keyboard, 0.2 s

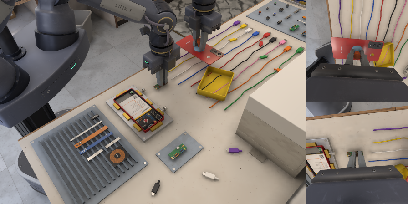R 6 552 585, 0 100 0, 77 0 64, 8. L 134 493 694, 0 100 0, 64 0 -77, 18. Camera 1372, -3 75 67, 100 5 0

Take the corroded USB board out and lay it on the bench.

R> f4 z15 L> x18
